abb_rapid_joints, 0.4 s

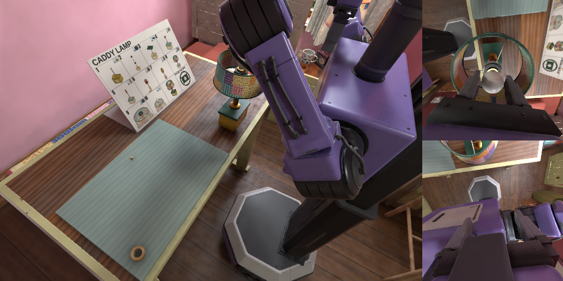R joints 139 51 115 133 109 135 -130, 147 -145 1166, 0 0 -100, 0 -100 0, 94. L joints 138 -4 71 85 -11 -94 -6, 374 -116 1048, 0 0 -100, 94 -33 0, 54. Torso joints 679. Base. Camera 175 546 1436, 26 -58 -77, -89 -46 5
T_ROB_R: MoveAbsJ [139.2,51.2,114.8,132.5,109.0,134.5,-129.8], vmax, fine, tool0;
T_ROB_R: g_MoveTo 94.0;
T_ROB_L: MoveAbsJ [137.5,-3.7,71.3,85.0,-11.1,-94.5,-6.0], vmax, fine, tool0;
T_ROB_L: g_MoveTo 53.9;
Set_torso [679.0];
Set_base [0.0,0.0,0.0];

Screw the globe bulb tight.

T_ROB_R: MoveAbsJ [139.2,51.3,114.8,132.7,109.1,134.4,-129.7], vmax, fine, tool0;
T_ROB_L: MoveAbsJ [139.5,-4.5,69.1,85.2,-9.3,-92.5,2.1], vmax, fine, tool0;
T_ROB_L: g_MoveTo 31.0;
Set_base [0.0,-0.1,0.0];
